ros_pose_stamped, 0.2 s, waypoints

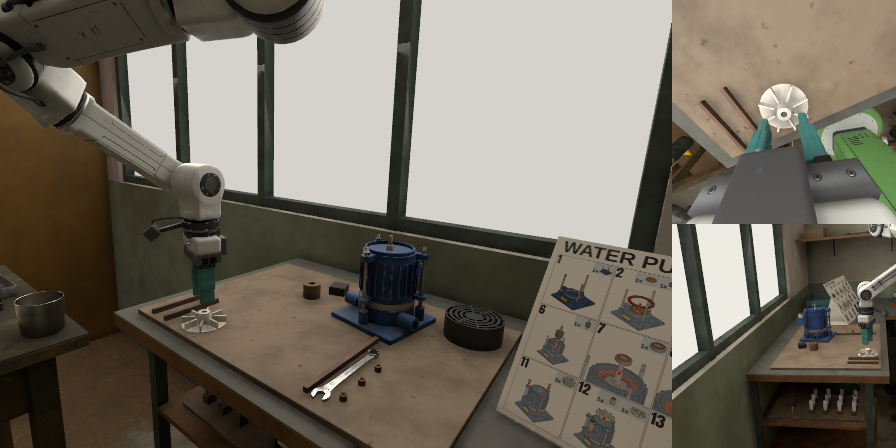R 321 301 79, 0 0 -100, -1 -100 0, 40. Base. Camera 114 -444 378, 57 80 -20, 82 -58 4
pose: {position: {x: 0.3209, y: 0.3011, z: 0.0792}, orientation: {x: 1.000, y: -0.006, z: 0.002, w: 0.002}}
gripper: {position: 0.0400}
base: {forward: 0.0000, left: 0.0000, turn_left: 0.000}

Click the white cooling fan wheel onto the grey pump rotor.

pose: {position: {x: 0.3209, y: 0.3011, z: 0.0749}, orientation: {x: 1.000, y: -0.005, z: 0.001, w: 0.001}}
base: {forward: -0.0001, left: 0.0000, turn_left: 0.000}
